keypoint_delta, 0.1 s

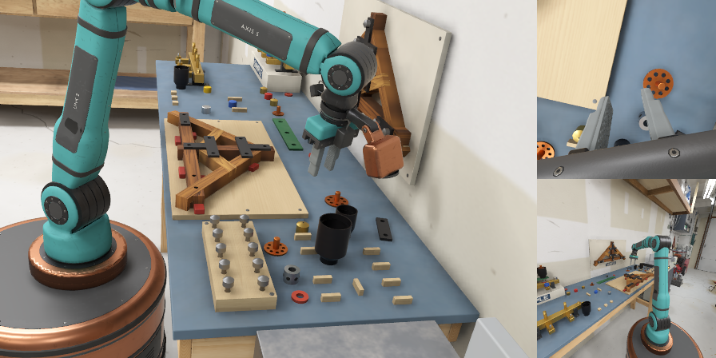R 158 464 1032, -7 98 20, 78 -8 62, 34. Base. Camera 560, 5 44 90, 99 -10 0

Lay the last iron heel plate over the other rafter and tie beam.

R532503462498497519509498501 B500500500
